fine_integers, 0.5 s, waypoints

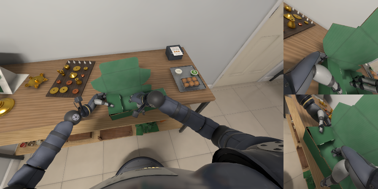R 453 -44 855, 2 1 -100, 83 56 2, 96, tips 16 -8 123, 21 106 124, 4 99 128, -13 107 122, -28 104 102. L 529 108 867, 12 -92 -36, -96 -20 18, 96, tips 18 14 121, 22 -101 125, 4 -107 126, -12 -107 122, -28 -104 102. Base. Head -10 55. Camera 122 -13 1461, 56 -10 -82, -17 -98 0
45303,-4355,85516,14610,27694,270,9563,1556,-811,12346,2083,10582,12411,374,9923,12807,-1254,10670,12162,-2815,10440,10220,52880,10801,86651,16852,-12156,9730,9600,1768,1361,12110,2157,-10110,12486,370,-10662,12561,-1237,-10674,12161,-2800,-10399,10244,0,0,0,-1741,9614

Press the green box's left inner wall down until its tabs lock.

47709,-2187,91473,10952,28969,2229,9600,1556,-1211,12246,2076,10535,12359,374,10623,12507,-1256,10666,12164,-2816,10434,10224,52841,10866,86435,16872,-12221,9756,8518,1274,769,12257,2092,-9455,12692,366,-10646,12563,-1251,-10717,12178,-2795,-10418,10249,-9,0,-1,-1737,9614
